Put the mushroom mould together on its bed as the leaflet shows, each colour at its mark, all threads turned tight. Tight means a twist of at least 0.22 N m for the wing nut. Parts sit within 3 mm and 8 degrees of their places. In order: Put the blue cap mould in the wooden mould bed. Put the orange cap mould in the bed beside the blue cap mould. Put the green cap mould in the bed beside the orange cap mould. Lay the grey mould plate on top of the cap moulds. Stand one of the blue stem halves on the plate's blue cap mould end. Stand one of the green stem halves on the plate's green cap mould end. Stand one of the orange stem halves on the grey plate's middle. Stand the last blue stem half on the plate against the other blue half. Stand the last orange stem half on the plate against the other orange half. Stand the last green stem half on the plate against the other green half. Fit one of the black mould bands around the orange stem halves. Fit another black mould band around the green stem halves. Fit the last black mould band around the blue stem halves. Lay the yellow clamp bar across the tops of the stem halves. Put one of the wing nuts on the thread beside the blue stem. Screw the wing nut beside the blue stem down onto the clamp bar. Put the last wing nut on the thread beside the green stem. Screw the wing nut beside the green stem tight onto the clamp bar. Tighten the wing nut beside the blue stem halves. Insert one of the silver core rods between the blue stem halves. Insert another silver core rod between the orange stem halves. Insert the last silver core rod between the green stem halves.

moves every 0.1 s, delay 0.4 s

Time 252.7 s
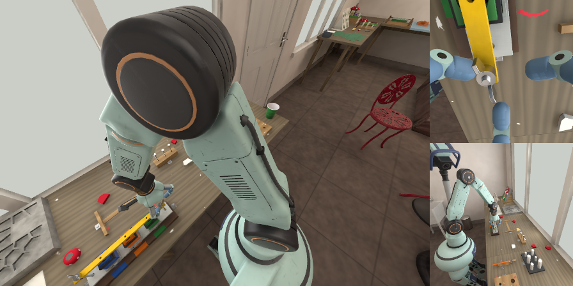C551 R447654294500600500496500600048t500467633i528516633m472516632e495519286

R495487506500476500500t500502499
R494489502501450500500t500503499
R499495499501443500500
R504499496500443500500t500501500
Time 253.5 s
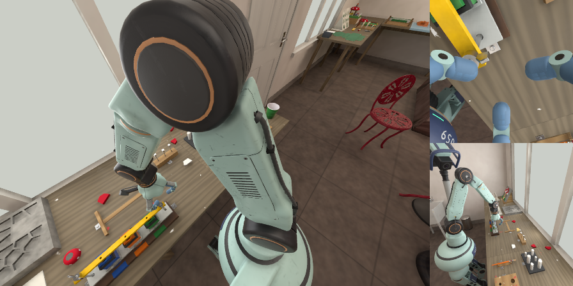C551 R449650299500600500505500600047t500469632i528516633m472516632e499517287

R496505498500485500500
hold
hold
R503501499500518500500t500500501
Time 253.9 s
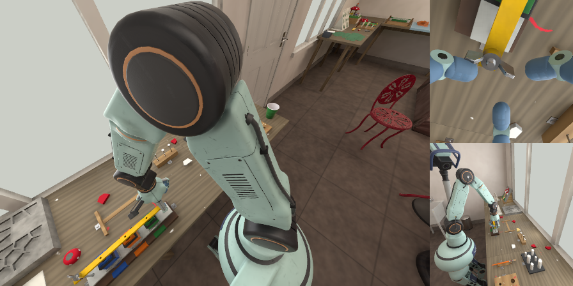C551 R448653295500600500432500573048t500468632i528516633m472516632e497519286

R506501498500536500500
R506500498500542500500
R504500498500543500500
R502501498500544500500t500499500
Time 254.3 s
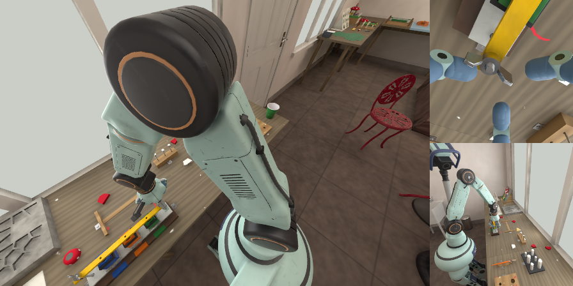C551 R447654295500600500430500571048t500468632i528516633m472516632e495519286

R501501498500543500500
R502500498500543501500t500498500
R503500498500542501500
R503500497500543500500
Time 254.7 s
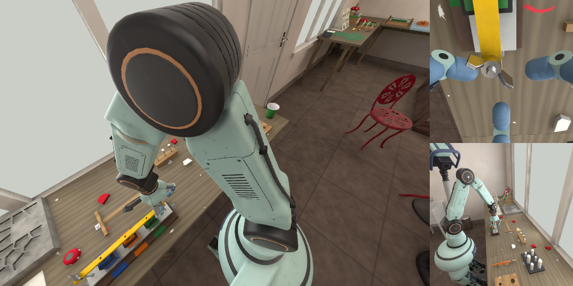C551 R450654294500600500485500599047t500469633i528516633m472516632e496519286

R502500497499543500500
R501500497499543500500
R501500497500543500500
R500500497500543500500t500500501
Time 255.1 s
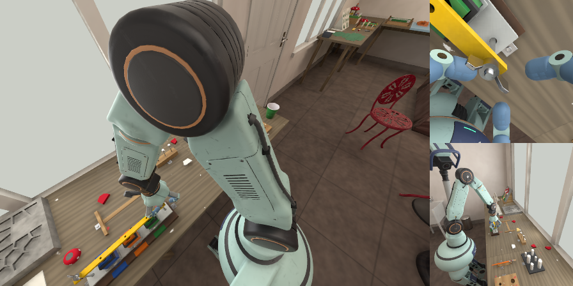C551 R451654294500600500548500588048t500468632i528516633m472516632e497518286

R500500497500541500500
R499500500500525500500
R499500502500510500500
Rt500500501
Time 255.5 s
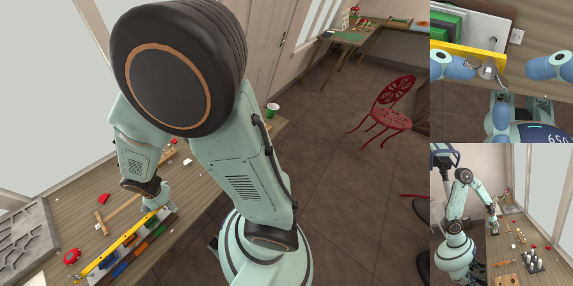C551 R453654292500600500591500541049t500467633i528516633m472516632e498518285

Rt500500501
R499499505499497500500t500501501
R498492508500477500500
R496485512500455500500
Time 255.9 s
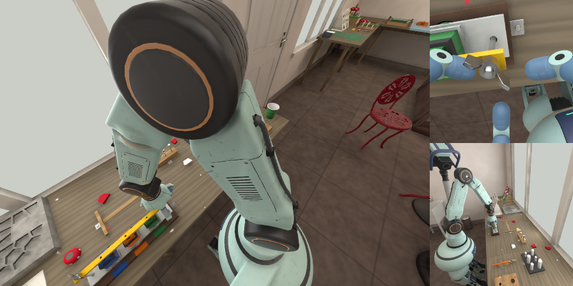C551 R453654290500600501599500513048t500467633i528516633m472516632e498517285

R494488515500444500500t500502500
R493495516500441500500
R492500513501441499500t500501499
R489500510501441500500t500500498
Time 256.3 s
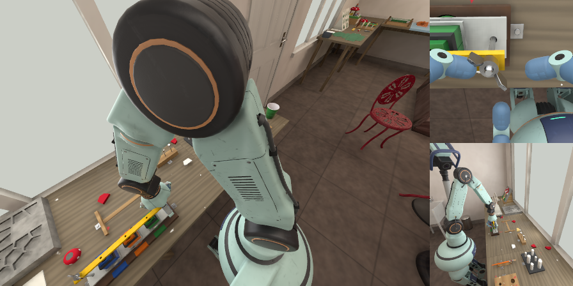C551 R453652292500600501593500536049t500467635i528516633m472516632e499517284

R489500506500442500500t500499498
R489500504500442500500
R489500500500441500500
R489500496501441500500
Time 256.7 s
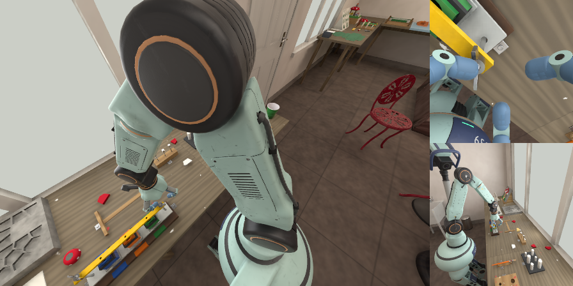C551 R449650297500600500532500595047t500469634i528516633m472516632e500517286

R492500493501441500500
R494500491500441500500
R497500490500441500500
R501500488500442500500
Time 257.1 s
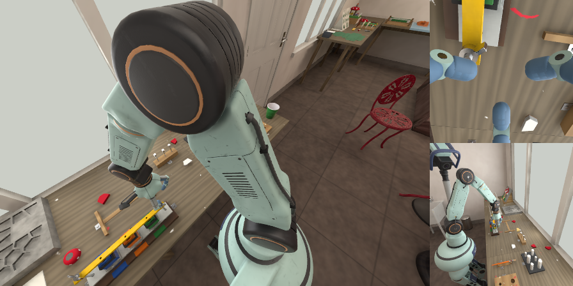C551 R444650298500600500448500586048t500468633i528516633m472516632e497519287

R504500487500442500500
R507501488501442500500
R509508488501442500500
R509515489500445499500
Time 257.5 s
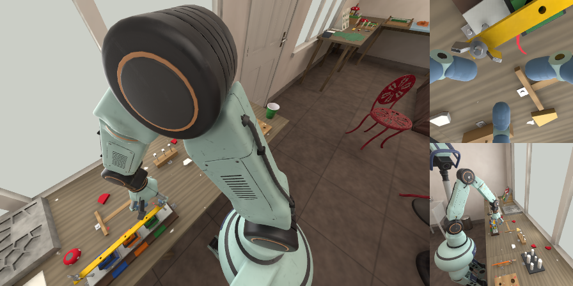C551 R442650294500600500401500514048t500468633i528516633m472516632e496519285

R505511493500466499500
R502503498500489500500
hold
R500500500
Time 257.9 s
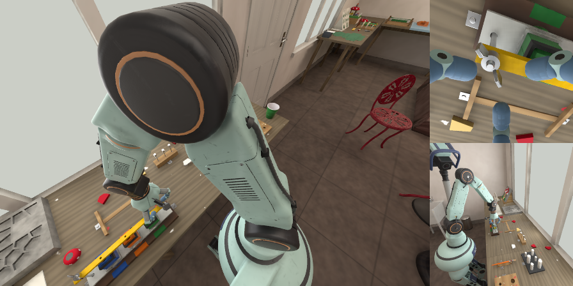C551 R445652289500600500426500433048t500468633i528516633m472516632e496518284

R499500500500503500500
R498501501500519500500
R497501503500537500500
R497500505500545500500
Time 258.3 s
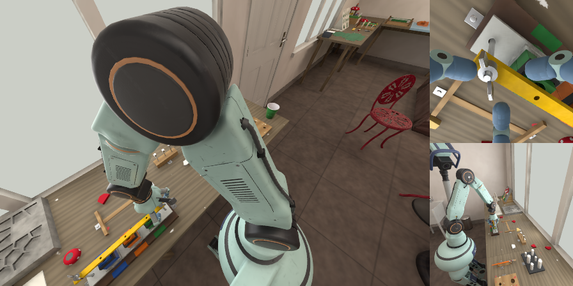C551 R447654288500600500441500420048t500468633i528516633m472516632e495519283

R497500505499547500500
R499500505499547500500
R501501504500547500500
R502501502500548500500t500502499
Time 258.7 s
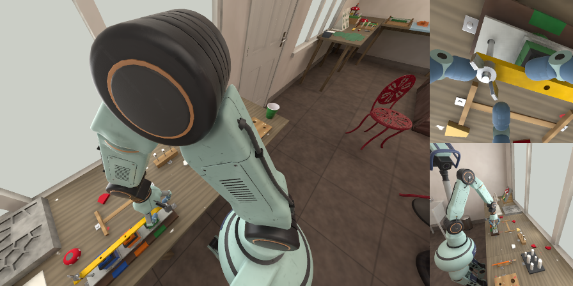C551 R446654289500600500416500446048t500468633i528516633m472516632e494520284

R502500500500545500500
R500500499500500500500t500502500
hold
R498500497
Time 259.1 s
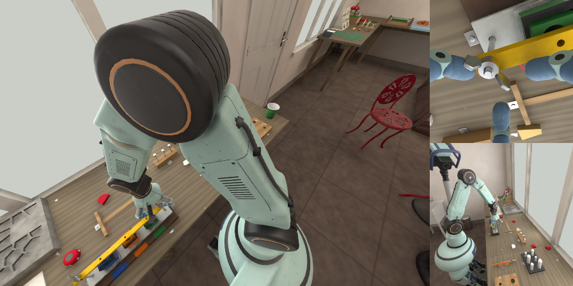C551 R445654292500600499401500513049t500467633i528516633m472516632e494520284

hold
hold
R500500498500500500500
R500500498501495500500
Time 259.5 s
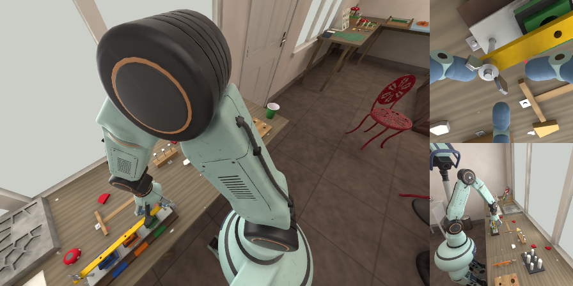C551 R445654293500600499402500521048t500468633i528516633m472516632e494520286

R500498497501489500500t500501499
R501495494501482500500
R500491492501477500500t500501500
R490483484500480500500
